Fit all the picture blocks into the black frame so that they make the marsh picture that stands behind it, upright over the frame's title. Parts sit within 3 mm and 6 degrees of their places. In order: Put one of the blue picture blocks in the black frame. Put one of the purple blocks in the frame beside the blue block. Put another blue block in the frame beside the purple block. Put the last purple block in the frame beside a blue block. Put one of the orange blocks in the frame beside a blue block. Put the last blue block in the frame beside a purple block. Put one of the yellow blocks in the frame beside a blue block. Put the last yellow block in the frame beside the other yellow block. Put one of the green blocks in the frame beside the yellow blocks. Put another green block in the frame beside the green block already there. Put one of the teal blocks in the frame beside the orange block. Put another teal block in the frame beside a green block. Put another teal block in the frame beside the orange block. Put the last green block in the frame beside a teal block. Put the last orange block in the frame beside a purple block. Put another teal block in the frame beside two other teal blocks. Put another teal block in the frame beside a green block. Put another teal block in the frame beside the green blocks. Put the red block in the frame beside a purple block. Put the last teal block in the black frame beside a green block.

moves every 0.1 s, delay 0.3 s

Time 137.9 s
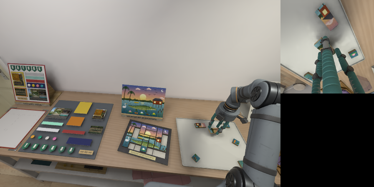C542 R617676360501600501495499600049e598566318

R436501500499484501500
R436500500500483501500e467497502
R435500500500482501500
R436500499500481501500
R436500500500481501500
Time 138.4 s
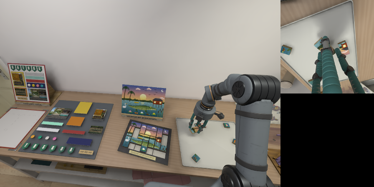C542 R583674361501600500468500595049e580559319

R436500500499481501500
R436500500499481501500
R436500500500481501500
R435500500500482501500
R436500501500482500500
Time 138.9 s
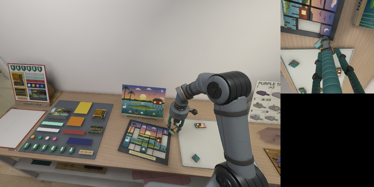C542 R544674362500600500434501575049e556558322

R436500500500483500500
R437501500500484501500
R441502500501485501500e463511504
R446504500500486501500e466515505
R457508500500488501500
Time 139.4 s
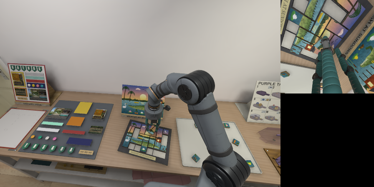C542 R513674363501600499415501552049e538561325

R468512500500490501500
R483514500501494501500
R494512500501497501500
R500507500
hold
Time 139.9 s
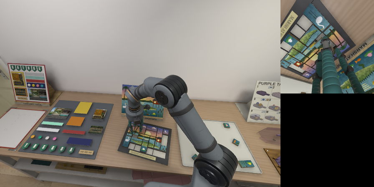C542 R489679363501600500405501531049e520569329

hold
hold
R501503500
R501506500
R500507500
R500505500
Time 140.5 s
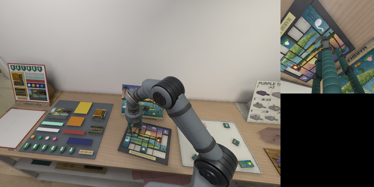C542 R488681363500600500405500530049e519570329

R500503500
R500502500500500500510
R500501500500500500506
hold
hold
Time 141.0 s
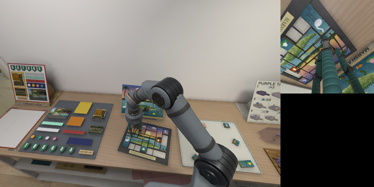C542 R489684363500600500405500530050e518571330

hold
hold
R500493500
R503487500500502500494
R517485502500508500500
R533487504500513500500
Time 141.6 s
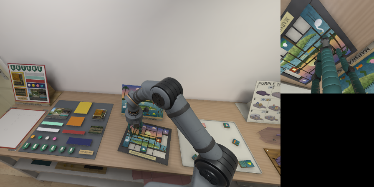C542 R489684363500600500405500530056e518571330

R548491505500517500500
R558495506500519500500
R562498506499522500500
R563500507499524500500
R562500507500525499500
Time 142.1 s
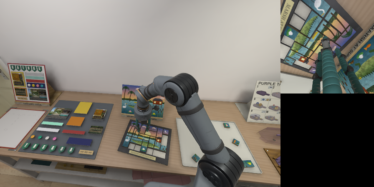C542 R508677365500600501415499553050e533564328

R562500506500526499500
R562500506500527500500
R563500507500529500500
R562500507500529499500e537503497
R562500507500530499500
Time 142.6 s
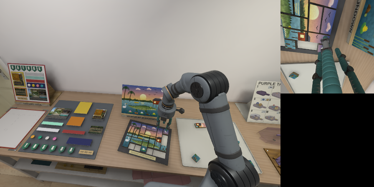C542 R539677367500600500445500583050e550562327

R563500507500531499500
R562500507500531499500
R562500507500530499500
R561500506500529499500
R562500506500530499500
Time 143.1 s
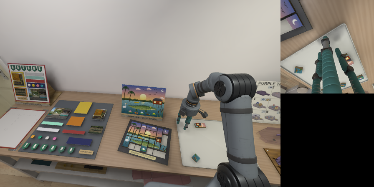C542 R573677370500600500498500600050e570563326

R563500507500530499500
R563500507501528499500
R562500507501527499500
R562500507500526499500
R561501508500524499500
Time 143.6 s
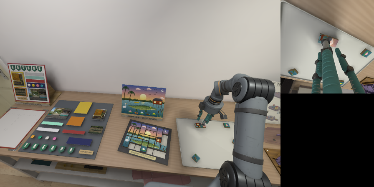C542 R607677372500600499552501586050e589568327

R558502508501522499500
R552503506501520499500
R543506505501518499500
R532509505500516499500
R518511504500510499500
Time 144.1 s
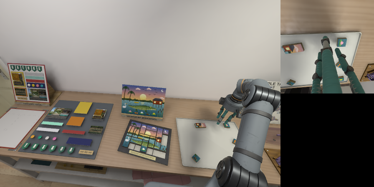C542 R639677374499600500584501554050e606580330

R507511502501504499500
R501506501501501499500
hold
R500500501
hold
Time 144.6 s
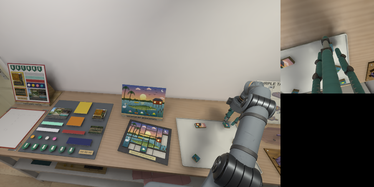C542 R651682375499600500593501536050e614594332

R500501500
R500505500
R500508500
R500508500
R500505500
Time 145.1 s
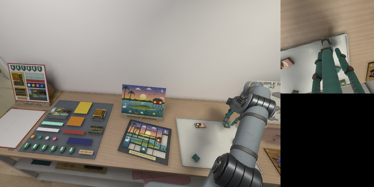C542 R651683376500600500593500536050e614594332

hold
hold
R501500501500500500488
hold
R500500500
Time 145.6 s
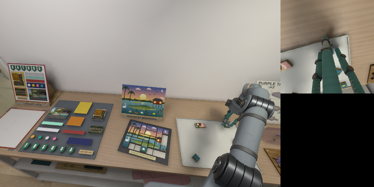C542 R651685375500600500593500536050e614595332

hold
hold
hold
R500500500500500500496
hold
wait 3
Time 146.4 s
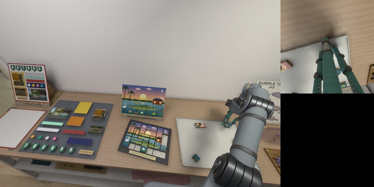C542 R651685376500600500593500536041e614596333

R500493500
R498485499500499500500
R488477497500496500500
R475475494500493500500
R458480490500491500500e480458486
R446488487499490500500
R439494485499489500500
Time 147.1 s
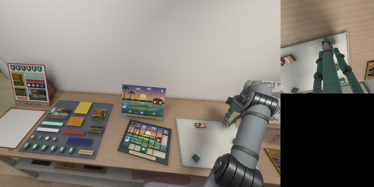C542 R647678375500600500592500540041e613590331

R438498485499488501500
R437501484499487502500
R439501484499487501500
R438501484499486501500
R437500485499485501500
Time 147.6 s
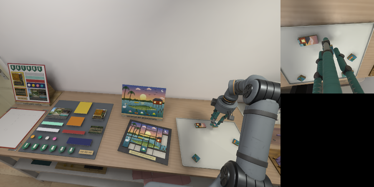C542 R618673369501600501582499557041e598569324

R438500486499484501500
R439500486499484501500
R438500485499484501500
R439500485499484501500
R438500486499483501500
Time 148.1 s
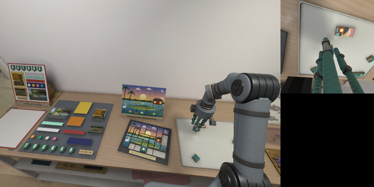C542 R580674362501600501560499580041e576558320

R438500486499483501500
R438501486499483501500e467499496
R438500485500484501500
R439500485500484501500
R439500486500485500500
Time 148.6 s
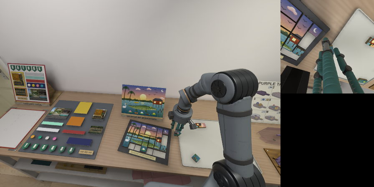C542 R550674355500600500536500593041e561555319

R438500487499485500500
R438500486499486501500
R438500486500486501500
R440500486500487501500
R442502487500488501500
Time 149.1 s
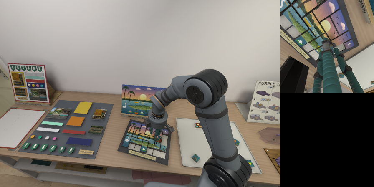C542 R516674349501600500508500600041e541555317

R448505488500489501500
R459509491500490501500
R470512493500492501500
R484513497500495501500
R494512499
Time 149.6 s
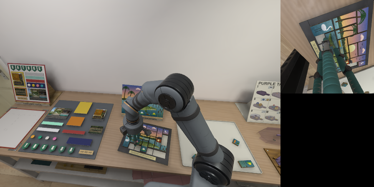C542 R486675342501600500485500599041e520559317

R500507500500499501500
R501502500
hold
hold
R500503500
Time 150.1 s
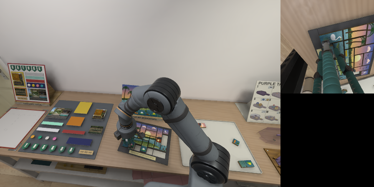C542 R480681341500600500478500598041e512563318

R500506500
R500506500
R500505500
R500504500
R500503500500500500510
R500501500500500500506
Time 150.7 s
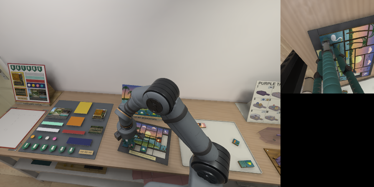C542 R480682341500600500478500598041e511564319

hold
hold
hold
hold
hold
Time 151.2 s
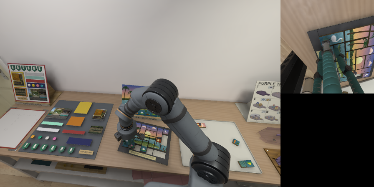C542 R480684341500600500478500598041e511565319

hold
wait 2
R500493500
R504486500500502500503
R519484501500506500500
R537487502500511500500
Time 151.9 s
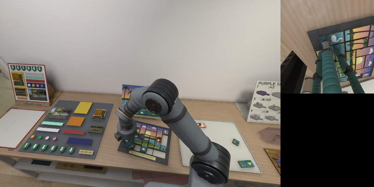C542 R480684341500600500478500598047e511565319

R552492503500514500500e540488495
R561496503500516500500e544490495
R566498502500518499500e544492495
R565500502499519499500e542491496
R565501503499521500500
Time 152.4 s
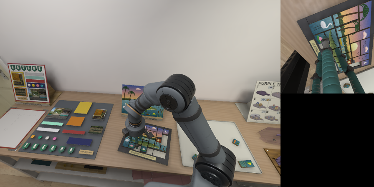C542 R494677342499600500492500600050e524559316

R565500504500522500500
R566499503500523499500
R566500502500523499500
R564501503500524499500
R565500503499525499500
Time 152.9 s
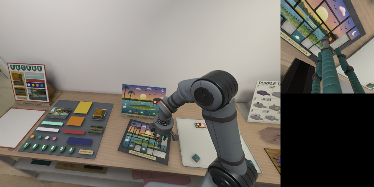C542 R529676342499600500529500596050e547554313

R566500503500525499500
R565500503500525499500
R565500503500525499500
R565500504500524499500
R565500504500524499500
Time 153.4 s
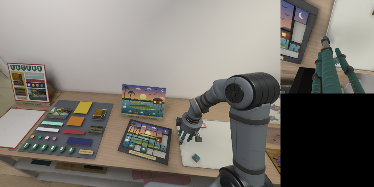C542 R565676342499600500568501573050e569553311

R566500504500524498500
R566500505500523498500
R565500505500522499500
R566500504500521499500
R566501504500520499500e535517498
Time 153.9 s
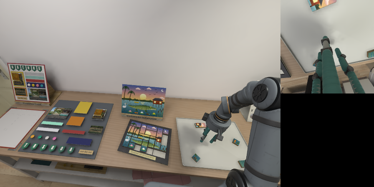C542 R600676343499600500594501535050e589556309

R561502504500519498500e532519500
R556503503501517498500e529519501
R546505504501515499500e524518502
R535508503500512499500e519518503
R519511503500508499500
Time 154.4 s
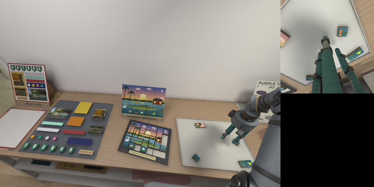C542 R635677344499600499600501496050e608565308

R507512502501504499500
R501507502
R499502500500500499500
hold
hold
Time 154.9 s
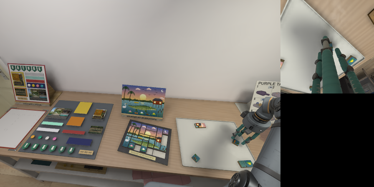C542 R651682344499600500597501477050e618574309

R500504501
R500508500
R501508500
R501505500
R500502500
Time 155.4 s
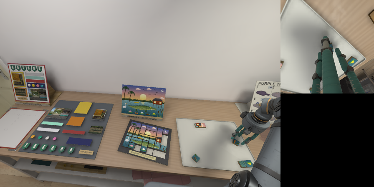C542 R651683344500600500597500477050e618574310

hold
hold
R500500500500500500488
hold
hold
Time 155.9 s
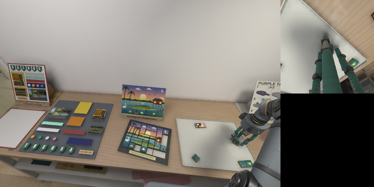C542 R651685344500600500597500477050e619576310

hold
hold
hold
R500493500500500500496
R498486500500499500500
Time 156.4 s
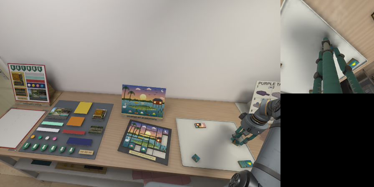C542 R651685344500600500597500477041e619576310

R488478499500495500500
R474475498500490500500
R457480497500486500500
R444488496499484501500
R438495496499482501500
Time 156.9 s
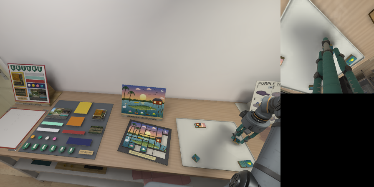C542 R647678344500600500598500482041e616572309

R436499496499481501500
R436500495499480501500
R437500495500478501500
R436500496500477501500
R437500496499477501500e468493499
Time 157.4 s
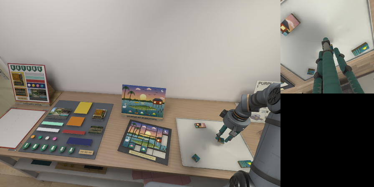C542 R617674343501600500599499514041e599558306

R436500496499476501500
R436500495499475501500
R437500496499475501500
R436501497500475501500
R436501496500475501500
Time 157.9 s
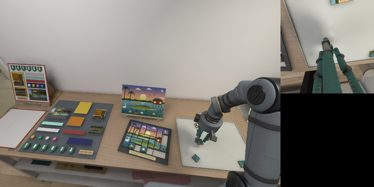C542 R582674342501600500584499555041e580553306

R437500495499475501500
R437499497499475501500
R436500497500476501500
R436500497500477501500
R436500496500478501500
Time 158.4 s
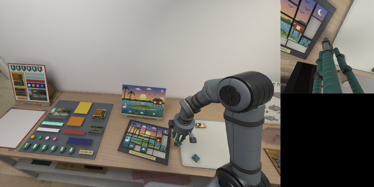C542 R548674340501600500549499587041e561551309

R436500496499478501500
R438501496499480501500
R441502497500482501500
R446504497500483501500e466511503
R457508497500485501500e472514503
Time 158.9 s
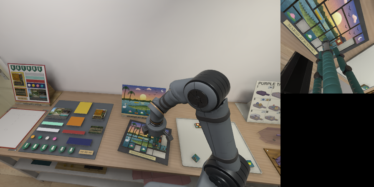C542 R513674339501600500509500600041e539553312

R469511498500487501500
R483513499500491501500
R494512500
R500507501
hold
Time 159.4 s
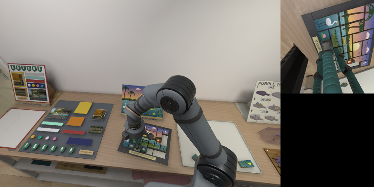C542 R489678338501600500480501598041e521559315

R501500500
hold
R500501500
R500504500
R500506500
R500506500
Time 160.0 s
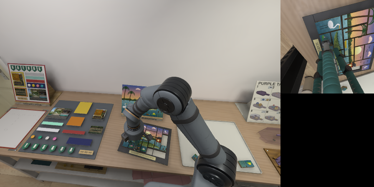C542 R489681338500600500479500598041e519561316

R500505500
R500504500
R500503500500499500510
R500501500500499500506
hold
